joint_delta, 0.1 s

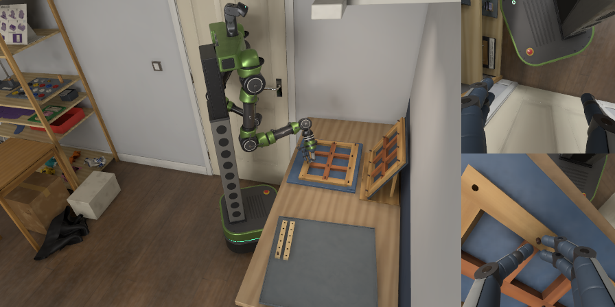R joints -3 -15 117 -34 -94 -108, 372 -255 844, -5 8 -100, -27 96 9, 9, tips 0 -15 144, 12 14 147, -12 9 144. L joints -24 -41 103 1 -98 1, 90 216 684, 7 -3 -100, -92 39 -7, 126, tips 0 75 145, 12 -74 147, -12 -74 147. Torso joints 670. Base. Camera -142 -1860 2205, 2 80 -60, 98 -13 -13

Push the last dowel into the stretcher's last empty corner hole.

R561480557503491448502t500501501i500500500m500504501 L499500500500500501500
